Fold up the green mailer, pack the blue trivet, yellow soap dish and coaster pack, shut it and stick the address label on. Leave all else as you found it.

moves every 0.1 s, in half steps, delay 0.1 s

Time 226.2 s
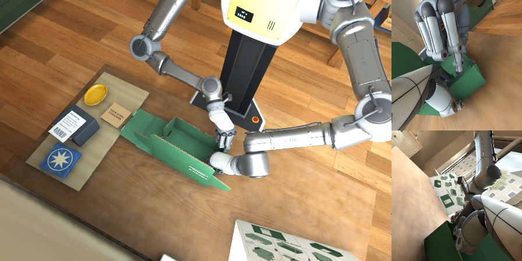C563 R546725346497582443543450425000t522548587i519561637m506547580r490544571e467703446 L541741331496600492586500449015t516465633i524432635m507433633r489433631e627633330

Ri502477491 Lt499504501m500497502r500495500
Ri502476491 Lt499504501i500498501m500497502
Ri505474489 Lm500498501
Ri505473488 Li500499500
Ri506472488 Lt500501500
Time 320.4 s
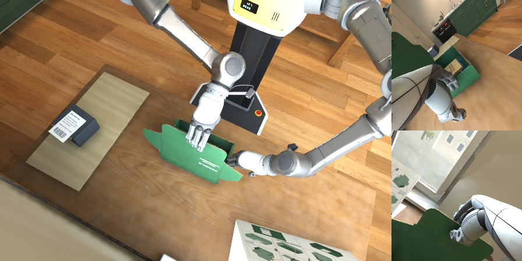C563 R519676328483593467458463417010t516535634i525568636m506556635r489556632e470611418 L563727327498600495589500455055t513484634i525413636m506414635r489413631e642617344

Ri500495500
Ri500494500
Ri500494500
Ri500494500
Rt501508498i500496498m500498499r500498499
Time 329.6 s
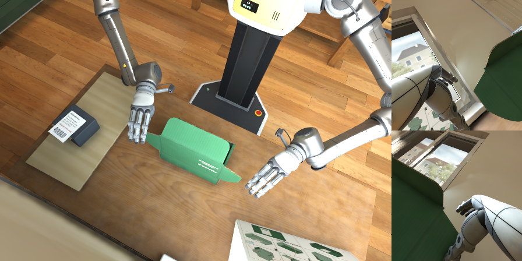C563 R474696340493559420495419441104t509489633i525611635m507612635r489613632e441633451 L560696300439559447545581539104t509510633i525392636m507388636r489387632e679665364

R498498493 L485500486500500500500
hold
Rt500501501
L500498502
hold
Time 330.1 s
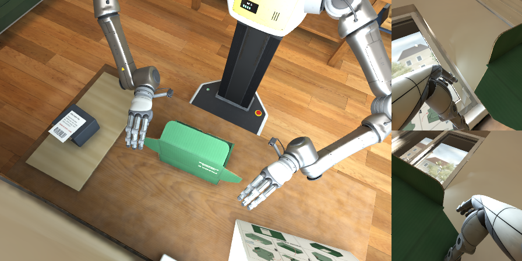C563 R473696338493559420495419441104t509489632i525612635m507612635r489613632e441633450 L557696296439559447544581539104t509510633i525392636m507388636r489387632e677666363

R498500500t500502500
R498500501
hold
Rt500502501
Rt500501501
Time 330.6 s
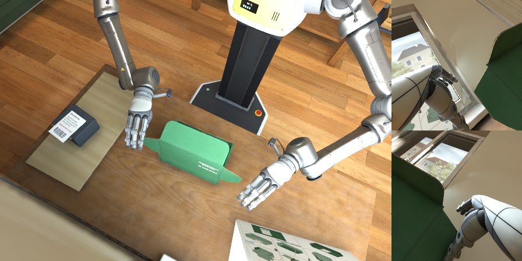C563 R473696338493559420495419441104t509490633i525612635m507612635r489613632e441633450 L557696295439559447544581539104t509510633i525392636m507388636r489387632e676666362

hold
hold
R491498494500496500500 L485496511500496500500
R480500487500492502500e499514504 L469498517500492500500
R475500484500490502500e499518506 L462500520500492500500
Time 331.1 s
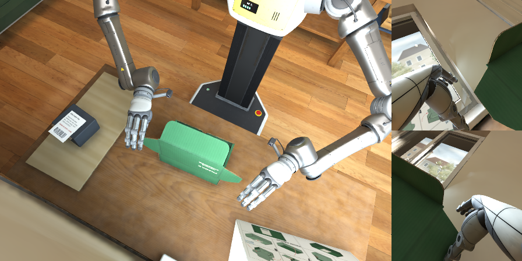C563 R472696336494559420496419441104t509490633i525612635m507612635r489613632e441634451 L555696296440559446544581540104t509510633i525392636m507388636r489387632e674668362

R476500488500492500500e499510504 L464498522498492500500
R496496501t500499500 L477498527
R517496514 L492498535
R526496527 L505498538
R527500535 L509498539
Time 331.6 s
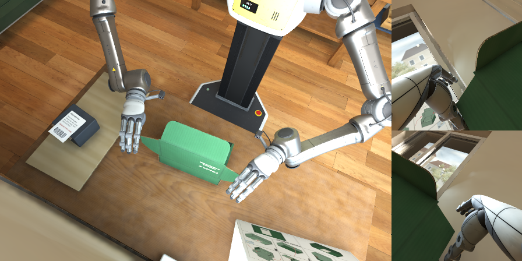C563 R471696336498559420499419441104t509490633i525612635m507612635r489613632e440635453 L549696303443559443542581541104t509511633i525392636m507388636r489387632e672671362

R525502535498496500500 L507500541500502500500
R524502530498494500500e497500505 L501502539500504500500e507502504
R529500525500490498500e500496500 L496500540500508502500t500498501e506498501
R536498521500488498500e500496500 L492498541501512502500e502498500
R541498518500484498500t500503501e501496496 L484496541502516500500e500502502
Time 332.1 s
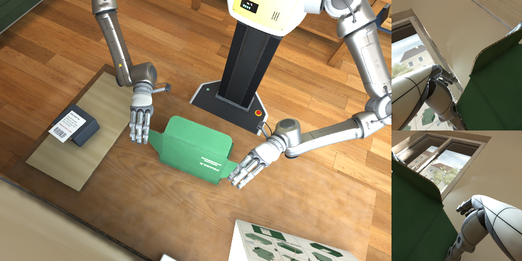C563 R477697344502559419502419441104t508487632i525612635m507612635r489613632e438634456 L550697313440559445544581539104t508513632i525392636m507388636r489387632e676670364

R545496511500482498500t501505502e504494491 L479496538502518500500t501496502e496502499
R545496501506482499500e506486483 L472496532505518495500e488490489
R546498490513482499500t501506502e510480476 L465496527509518490500e480480479
R545498486511488498500e513492470 L464496522506512491500t500498501
R542500488t501506502e513504472 L466500521
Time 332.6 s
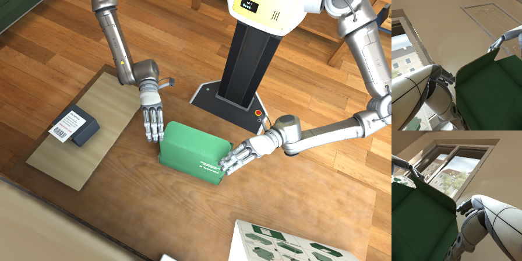C563 R488697345514564424512423437104t509489633i525612635m507612635r489613632e440631453 L543696321435564458553577535103t509509633i525392636m507388636r489387632e673667361

R536502488 L465502518
R530504487t500503501i500499500m500499500r500499500 L466506514t500497501i500497499m500501500r500502500
R520510493t500503501i500497501 L479508509t500497501
R509518504i500497501m500498500r500497500 L496516509t501496501
R505520512t500503501i500497501 L505520512t500498501i500496499r500502500
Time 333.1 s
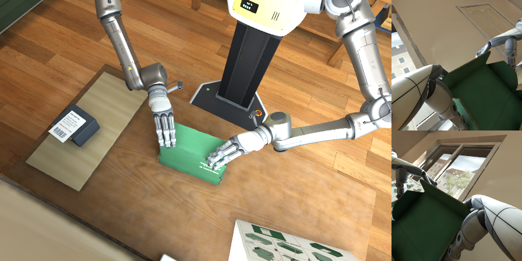C563 R496699342514565425512424436103t509492634i525611635m507612635r489612632e442634449 L536698325436565459555576535102t509509633i525392636m507388636r489389632e667670360

R505518514498500500500r500494500 L507520514500500502500t500496501i500499500r500504500
R504520517494500499500 L509520514496500507500t500498500
R503520521488500497500 L511518515493500511500t499498500
R503520523486500497500t499501500e503532503 L515518516493498513500t500498501e509532523
R502520525486500497500t499501500e503532503 L516518518493498513500e509528523
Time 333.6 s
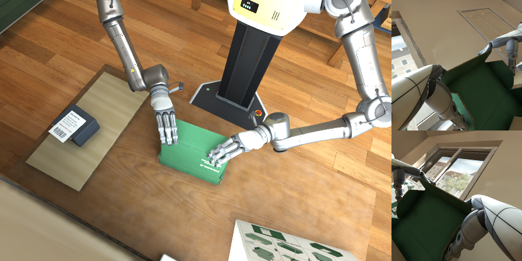C563 R497702345515560422511420441103t509495634i526617633m507610635r489606631e442639450 L538701328433560457551580532103t509505634i526384634m507388636r489392632e669676364

R502518525486500497500t499501500e503532505 L516518518493500513500
R502516525488500497500t499500500 L516516518495500511500
R500516525490500498500 L517516516496500509500
R502514525490502498500t499501500 L516514518496500509500t499499500
R504514526490502498500t499501500 L516514518496500509500t499499500
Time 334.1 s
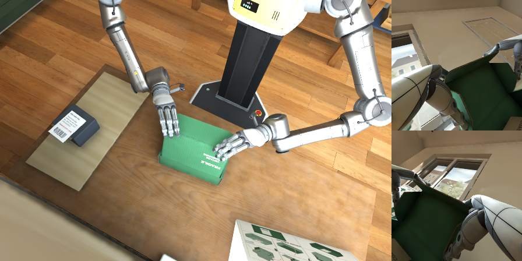C563 R498705352517549414510413452103t509494634i527617633m507610635r489606632e442647453 L542705333427549453541587526103t509505634i526384634m507388636r489393632e673681369

R504514526490500498500 L516512520496500509500t499499500
R504512528490500498500 L515512522496500509500
R504512528493500496500 L515512522496500507500
R506520534 L520518529497500505500
R507524539498500500500e500516508 L523522532t499499501
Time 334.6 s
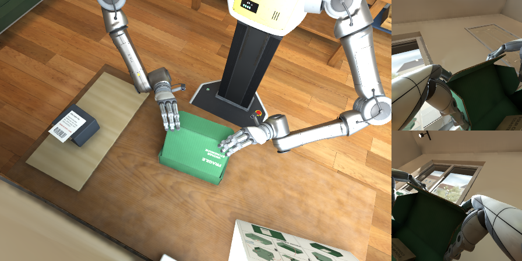C563 R499707357517542411508409459101t509494634i525612635m507610635r489606632e442652455 L545707337424542451535591523101t509505634i525388635m507388636r489393632e674684372

R503516530 L517516523
Rt500502500i499495501m500499500 Lt499499500
R500500502t500502500r500499500 Lm500501500r500501500
Rt500502500m500498500 L500498502t500498500
Rt499501500r500498500 Li500502501
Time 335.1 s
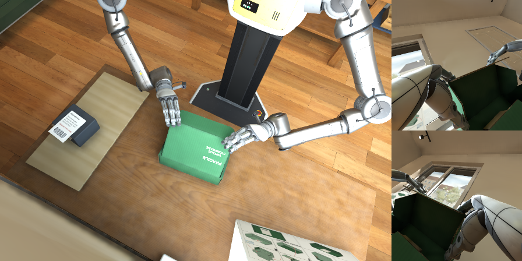C563 R500711363517541410508409460097t510497634i525610635m507609635r489605631e442654457 L548711342423540451534591522099t509505634i525389635m507389636r489393632e677685374

Rt499500500r500499500 Lt500498501m500501500r500501500
Rt499500500
Rt499501500i500495500m500499500r500499500 Lt500497501
Rt500502500
Rt500501500 Lt500497500
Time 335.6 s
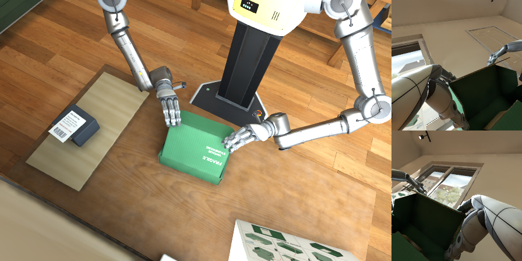C563 R500711363517541410508409460094t510498635i525607635m507608635r489603631e442654457 L548710342423540451534591522098t509505635i525390636m506390635r489394632e677685374

Rt500502500m500498500r500498500 Lt500497500
Rt500501500i500496501 Lt500497500
Rt500502500m500498500 Lt500498501
Rt500501500r500499500
Rm500499500r500499500 Lt500497501m500501500
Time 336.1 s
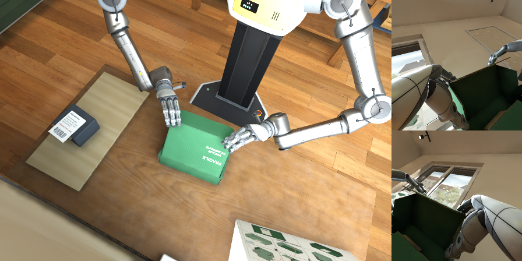C563 R500711363517541410508409460090t510500635i525606635m507606635r489601631e442654457 L548710342423540451534591522098t509505635i525391636m506390635r489394632e677685374

R492492506502500500500i500496501m500499500
R476470515510502500500r500499500
R469448519520502503500t500501500 Lt500498500
R481438518530504503500e471408534 Lt500498500
R499440512536504505500e479408526 Lt500498500
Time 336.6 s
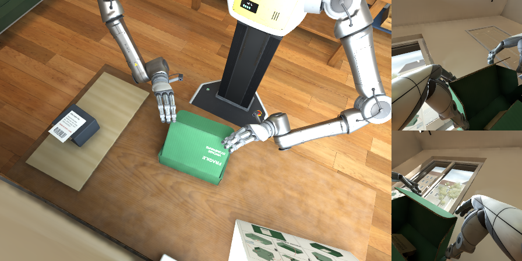C563 R495704365515550415508414450087t510500635i525602636m507605635r489600631e438646461 L548710342423541451534591522097t510504635i525391636m506391635r489394632e677685374

R513444507538504505500t500498499i500501499m500497500r500498500e488414516
R520452503538504503500t500501499i500497499m500494500r500495500e497422503 Le494502499
R527462498538506503500t501505499i500494499m500491500e506430485
R534472494540506505500t501509500i500491500m500490500r500495500e515428464
R542482489540504505500t501505500i500495500m500495500r500495500e525426446
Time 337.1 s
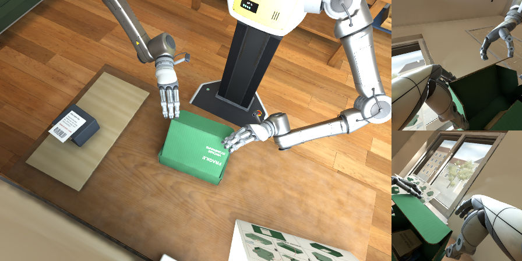C563 R499693367509577437507437423078t511503634i525598635m507598635r489596631e436624464 L548710342423540450534591522097t510504634i525391636m506391635r489394632e677685374

R548488487538504505500t501505500i500494500m500495500e537422431
R551492485540506505500t500502500i500499500m500499500
R549496483540506505500t500504500i500497500m500498500
R551504477540506505500t500502500i500499500m500499500e565436419
R554514472540506505500t500501500i500499500r500501500e576444413
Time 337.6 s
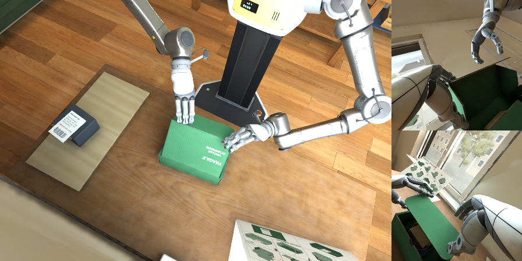C563 R512693363504596473506472404065t512510634i525591635m506592635r489591631e449601443 L548710342423540451534591522097t510504634i525390636m506391635r489394632e677685375

R555524466540506505500e597444404
R549532469530504505500e590460417
R528532486507504504500e536512455
R507530504487502501500e484558490
R497530514478500499500e466576504 Lt499499500i500501500
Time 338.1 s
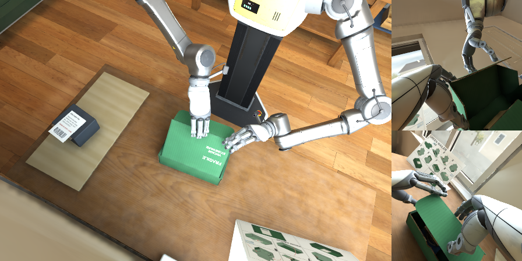C563 R522701358500599489503489401065t512510634i525592635m506591635r489592631e463598427 L549711342423540451534591522095t510503635i525392636m506391635r489394632e677685375

R495532511478500499500 L506492499500500498500t499499500
R497534503480500499500 L533478490504502493500t499499500r500501500
R497534497484500498500 L550470481508504485500t499499500i500497499
R495534495490500500500i500498500 L543472484511506478500t499499500
R495534495494500499500 L529476491515508471500t500501499i500494498m500502500r500501500
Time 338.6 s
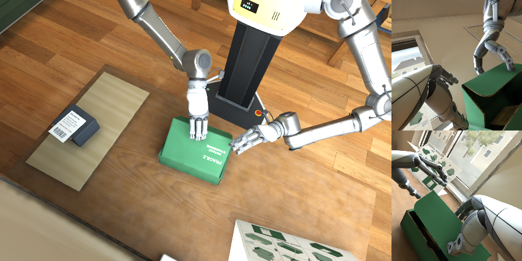C563 R522708358501597475503475403067t512509634i525593635m506591635r489592631e458612428 L556707339426548454541588525092t510502635i525396637m506391635r489395632e683678374

R495534495t500502500e499538496 L522478493518508469500t500498499i500497498m500506500r500505500
R495532497i500497500e504528493 L522480493518508469500t501495499i500501498m500509500r500508500
R495530503502502500500t501504501i500497501 L522480493516508469500t501492500i500503498m500510500r500510500
R499526506506500501500 L522480493516510467500t502490500m500510500r500511500
R500522508514500501500t501505501 L520480493518510467500t502489500i501504499m500511500r500510500
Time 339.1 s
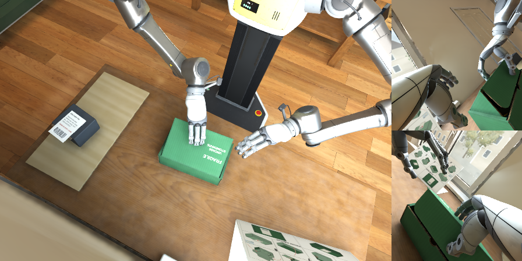C563 R521716357501597474503474403068t512508634i525593636m506592635r489592631e458620427 L563703337443576470569565534077t511495634i524399636m506402635r489406632e691654368

R504520519520500501500t500504500i500497500m500499500r500498500 L518482494515506473500t501491500i501507500m500510500r500504500
R512528544518500500500i500495500m500497500r500494500 L510490494508502485500t501496500i500510500m500505500r500503500
R518536562521500499500t500502499e511500490 Lt500501500i500505500m500501500r500501500
R517544558529500501500e516494483 Lt500496500i500501500m500501500
R514554546535498500500r500499500e521502480 Lt500501500i500501500
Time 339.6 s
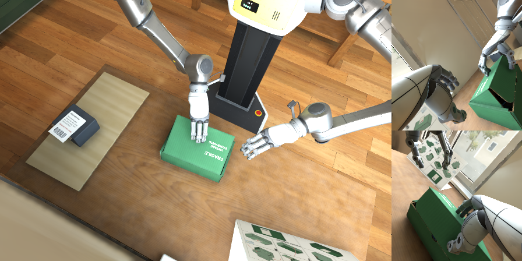C563 R524717363500598483502483402074t512512634i524603634m505603634r489592631e459617425 L566701336452585478577553536062t512488634i525408635m506411636r489412632e691642365

R510562535533498498500r500499500e516516483 Lt500498500i500505500m500502500
R509568533532496497500t499500500r501499500e514518483 Lt500498500i500503500
R497502497500500500500t499500500r501498501e500496498 Lt500495500i500502500m500502500
Rt499500500r501497501 Lt500495500i500501500
Rr500499500 Lt500497500i500502500
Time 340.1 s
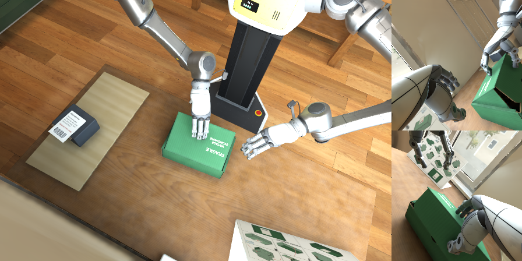C563 R524716364498598482500482402068t512509634i525595635m506593635r488596631e459618425 L566702336452585478577553536054t513482634i525411635m506414636r489412632e691643365

Ri500496500 L501496504
R500508508t500504500i500495500 Li500502500
R498506508r500499500 Li500502500
R499504506t500503500
R499504506t500503500
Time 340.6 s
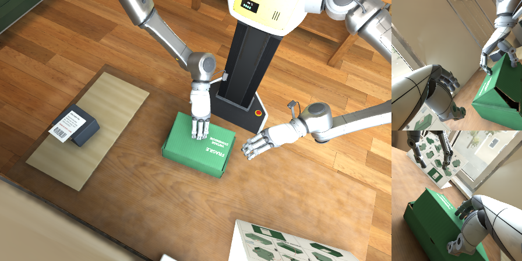C563 R524715364498599485501485401068t512510634i525595635m506593635r488595631e460615425 L566701336452585478577553536051t513481634i525414635m506414636r489412632e691642365

R499502506t500503500r500499500 Li500501500
R497500505t500503500
Rt500502500 L498498501500502498500t499503500i500499500r500501500
Rt500502500r500499500 L481500493504512493500t499506500i500496500m500497500r500499500
L459502484508522485500t500503500i500499500m500500499r500501500
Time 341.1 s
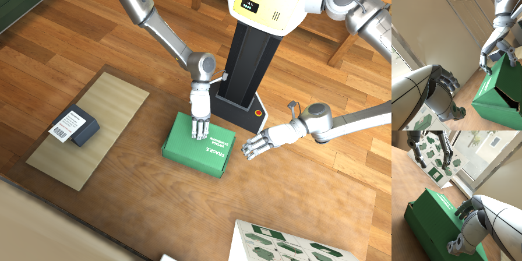C563 R524715364498599486501486401067t512510634i525595635m506593635r488594631e460615425 L565702335453586480579551533054t513484634i525414635m506414636r489412632e689642364

R497502503 L448502477511528482500t499504500i500497500m500497500r500498500
Rr500499500 L446500477511532480500t500501500i500499500m500499500r500499500
L450500478511532480500t499505500i500496500m500495500r500495500
L450502478509530480500t500501500i500499500m500499500r500499500
L448502477509530480500t499504500i500496500m500496500r500496500
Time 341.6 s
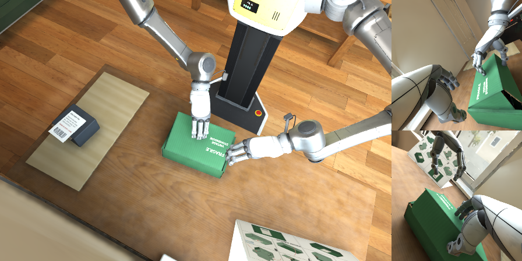C563 R524715364498599487501487401067t512510634i525594635m506592635r488593631e460614425 L552703329466594501593534513063t512489634i525410635m506409635r489409632e671636352

L446502477511530480500t500501500i500499500m500499500r500499500
L443504480511530480500t499504500i500496500m500496500r500496500
L440508484509528480500i500497500m500497500r500497500
L426518492507522479500i500497500
L411528503507518479500t500502500
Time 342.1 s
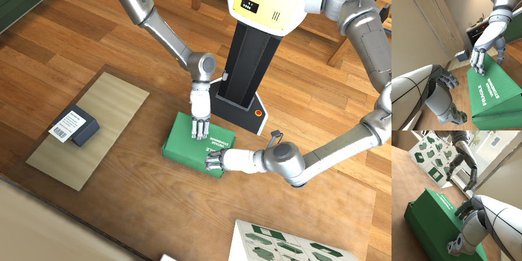C563 R524715364498599487501487401067t512510634i525594635m506592635r488593631e460614425 L539706325484597516598518492070t512492634i525406636m506406635r489405632e649635345

L401538511508514477500
L398542513506512477500
L416554515504510482500
L439566516503506488500
L471582518500502492500
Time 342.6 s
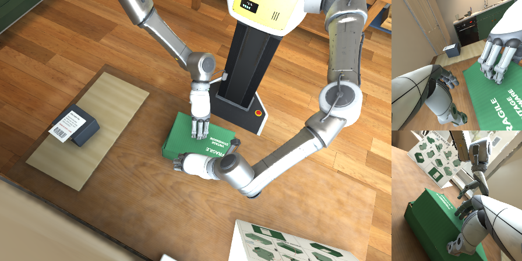C563 R524715364499599487501487401067t512510634i525594635m506592635r488593631e460614425 L515720327505597524598500480072t511493634i525405636m506405635r489405632e607644348

L495590519
L507564520
L509526521498500501500
R499498504492498498500 L507502514
R497496505482498498500
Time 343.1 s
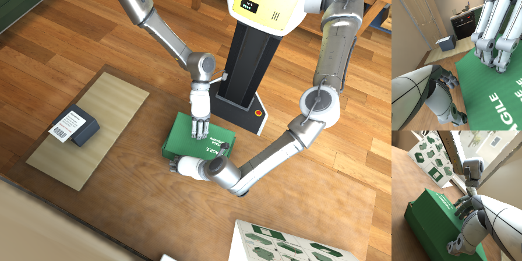C563 R524715364499599485501485401066t512510634i525593635m506591635r488593631e459616426 L515733332507597523598498479072t511493634i525405636m506405635r489405632e605652350

R495494503476498498500t501504500m500498500r500499500
R494494501474498498500t500503500i500498500
R495498497478498497500t500500501i500501500m500502500
R494502492486500499500m500502500e489526510
R494504490492500500500t500501500e495514503
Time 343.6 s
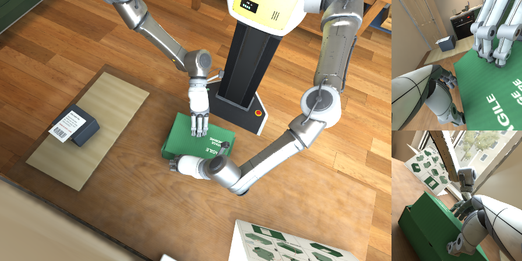C563 R523714363501595468502468405067t511507634i525590635m506591635r489592631e455625430 L514733332507597523598498479072t511494634i524405635m506405635r489405632e605652350

R495506488t501504500e498512501
Rt501506500e498508501
Rt501508500
Rt502510500 Lt500499500
Rt502511500 Li502500500
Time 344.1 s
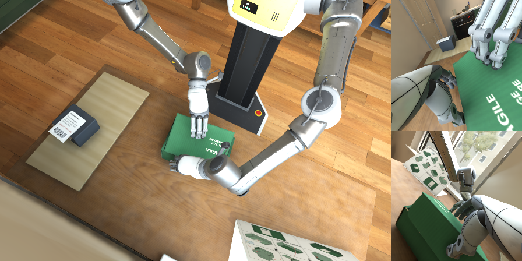C563 R523715362501595467503467405070t511504633i525591635m506591635r489592631e455625430 L515733332506597523598498479072t511494634i524405635m506405635r489405632e605652350

Rt502512500
R497504497504500501500t502513500 Lt500499499
R496508499512498501500t502514501
R498510500516498500500
R498510501518498500500t502513501 Lt500499500i502500500
R500514502512498501500
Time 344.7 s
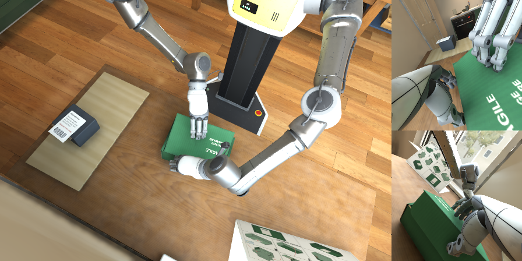C563 R523716363501598478504478403065t512510634i525591635m506591635r489592631e457620428 L514733331506597523598498480072t511493633i524405635m506405635r489405632e605652350

R501518504506498501500 Li503500500
R506522526506500501500e504506493
R513520548510500500500i501498501e506500493 L501496502t500499501
R516520551518498500500t501506499 L497466485500498500500t500500501
R515522539524500502500t499496500i501496501m501497501 L492432465500496500500
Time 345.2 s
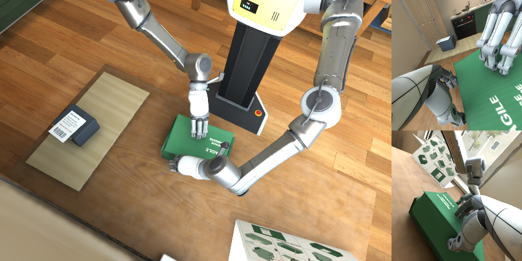C563 R524720368501599485504485401059t513518634i525594635m506594635r489592631e458620427 L514733331507597523598498480071t512493634i526405635m506405635r489405632e605652350

R509520523522500501500t499492499m501497500 L501408469500496502500t500501500i499499500m500499500r500499500
R505516512514500501500t499491500i500497500e508502492 L511424488497496503500i498500500
R500498500496500499500m500496500e498504501 L499520506500500500500
Rm500496500e497508503 Li499500500
R497498497m500499500
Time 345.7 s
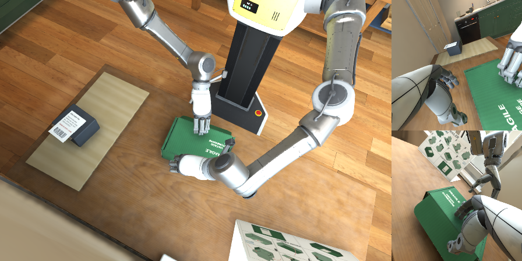C563 R526722373500600494504494400063t512511634i525590636m507591635r489592631e460618425 L514724327506597524598499481073t511494634i525405635m506404635r489404632e604648350

R500500502502500500500m500501500
hold
R503500503502500500500i499501499 L507486504
R502510507508500500500 L513450499498498501500
R502516509512500501500 L530424497495494505500t500501500i500499500m500499500r500499500
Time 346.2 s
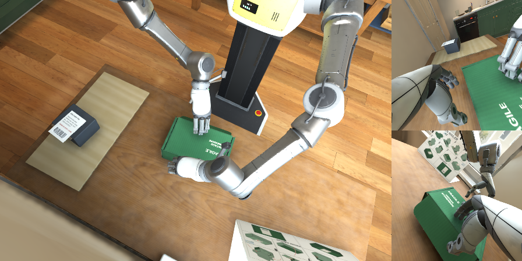C563 R526723373500600495504495400064t512510634i525590636m507591635r489592631e460618425 L513723327506597523598499482073t511494634i525405635m506404635r489404632e605647349

L563430503491490512500
R502504509i500500501 L592448512489486518500t500502500i500498500m500498500r500498500
R501468506i500499501 L607460517487482521500
R493434504502498500500t500499500i500500501m500498501r500501500e498434516 L607464524487480521500t500502500i500498500m500498500r500498500
R475424502496498501500e484434533 L605466534487478520500m500499500
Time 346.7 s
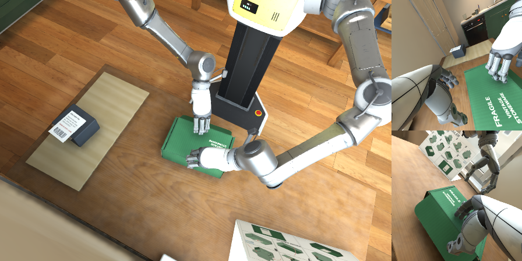C563 R526719374500600499504499400065t512510634i525592635m507592635r489592631e461610426 L533707328490599512599511494076t511495634i525403635m506403635r489402632e644630344

R452438503490498500500t500497500i500502500m500502500r500502500e460462554 L601472543489476520500t500502500i500498500m500499500
R426460501484498498500i500503500m500503500r500503500e429506582 L596480554491472519500m500499500r500499500
R408474498478496497500i500502500e416536603 L591486559492470517500t500502500m500498500r500498500
R401482501476496496500t499496500i500504500m500504500r500504500 L588488562492468517500i500499500
R399480500476496498500t500497500i500502500m500502500r500502500 L579488558494472515500
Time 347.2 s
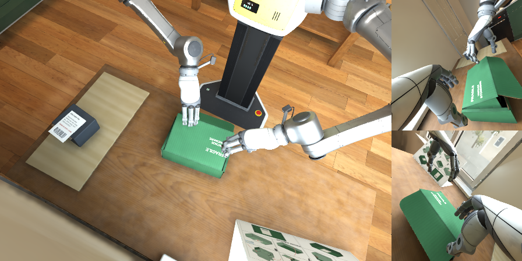C563 R510706373501599485507485401071t512508634i525595636m506595636r488596631e444610448 L558701339471596496594529516080t511497634i525401635m506401635r489400632e674619354

R403480499476496498500t499495500i500505500m500505500r500505500 L547492536498484508500
R416484500478496499500r500503500e462534590
R447492500e479518553
hold
L502500500500500500500
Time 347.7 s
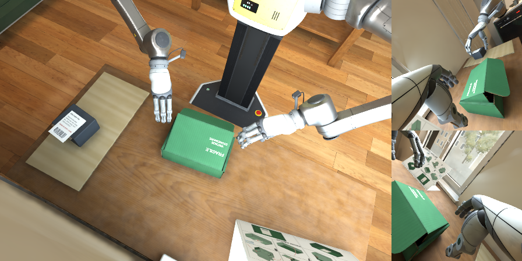C563 R490702372503595470510470405081t511502634i525600636m507600636r488600631e436616466 L566699345467594491590534525081t511498634i525400635m506400635r489399632e679616357

hold
hold
hold
hold
hold
